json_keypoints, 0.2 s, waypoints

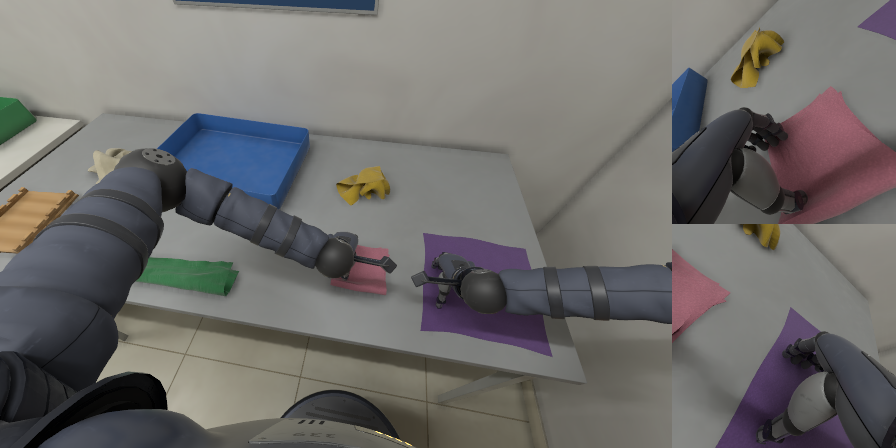R 463 -187 15, 1 -1 -100, 100 0 1, 90, tips 14 -6 125, 21 99 126, 4 99 126, -13 99 122, -27 97 106. L 481 45 19, 1 0 -100, -100 1 -1, 67, tips 15 -6 125, 21 -88 126, 4 -88 125, -12 -88 121, -27 -87 110. Base. Head 10 52. Camera 124 13 642, 60 11 -79, 17 -98 0
{"right": {"points": [462.5, -185.9, 135.4, 408.5, -186.7, 15.0, 518.3, -186.4, 15.9], "thumb": [14.5, -5.8, 124.5], "index": [21.2, 99.4, 125.9], "middle": [4.4, 98.8, 125.7], "ring": [-13.0, 99.3, 121.6], "little": [-27.4, 97.1, 106.0]}, "left": {"points": [480.0, 45.2, 138.7, 437.3, 45.2, 18.4, 524.5, 44.5, 19.0], "thumb": [14.9, -5.6, 124.5], "index": [21.1, -87.8, 125.7], "middle": [3.9, -87.7, 125.4], "ring": [-12.4, -88.5, 121.3], "little": [-27.0, -87.1, 109.8]}, "base": [0.0, 0.0, 0.000], "head": [0.175, 0.909]}

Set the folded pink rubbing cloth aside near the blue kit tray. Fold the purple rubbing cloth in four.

{"right": {"points": [462.0, -182.3, 134.3, 407.9, -183.0, 13.9, 517.7, -182.5, 14.7], "thumb": [14.6, -5.2, 124.5], "index": [20.9, 98.8, 125.9], "middle": [4.5, 98.7, 125.7], "ring": [-12.9, 99.1, 121.6], "little": [-27.5, 99.4, 104.8]}, "left": {"points": [482.9, 53.8, 136.5, 439.7, 53.7, 16.3, 527.5, 53.0, 16.8], "thumb": [15.0, -5.7, 124.5], "index": [21.1, -87.3, 125.7], "middle": [3.9, -88.7, 125.4], "ring": [-12.3, -88.1, 121.3], "little": [-27.8, -90.7, 108.4]}, "head": [0.177, 0.909]}
